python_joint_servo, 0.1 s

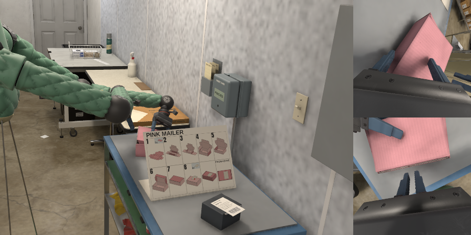R joints 68 3 -94 86 46 -87 100, 729 249 133, 36 -8 -93, -21 -98 0, 14. L joints 48 28 -45 56 91 -95 -55, 885 248 82, -32 -61 -72, -85 -16 51, 86. Torso joints 858. Base. Camera 402 -1733 893, 27 91 -33, 96 -26 6
right.servo_j([1.186, 0.044, -1.642, 1.505, 0.810, -1.519, 1.738])
right.gripper.move(0.014)
left.servo_j([0.843, 0.487, -0.777, 0.984, 1.581, -1.665, -0.958])
left.gripper.move(0.086)
torso.move(0.858)
base.move(0.000, 0.000, 0.000)

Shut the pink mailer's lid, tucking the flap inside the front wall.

right.servo_j([1.193, 0.105, -1.628, 1.625, 0.833, -1.567, 1.769])
left.servo_j([0.841, 0.483, -0.781, 0.972, 1.573, -1.656, -0.975])
left.gripper.move(0.085)
torso.move(0.859)
